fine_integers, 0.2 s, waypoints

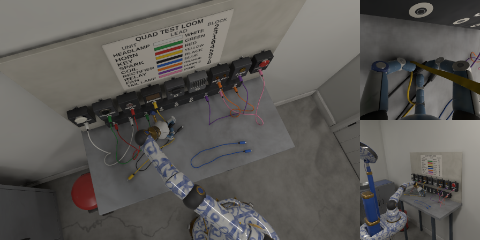R 703 185 11, 31 -57 -76, -58 -75 32, 25, tips 0 -19 131, 19 11 133, -18 11 133. Base. Camera 325 255 1225, 30 -10 -95, -31 -95 0
70256,18488,1057,24636,-6971,6543,2467,0,-1903,13135,1868,1061,13294,-1759,1051,13267,0,0,0

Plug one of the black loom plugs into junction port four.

69980,19074,727,24614,-6936,6516,2724,0,-2240,13338,1860,1054,13301,-1871,1017,13282,-1,-1,1
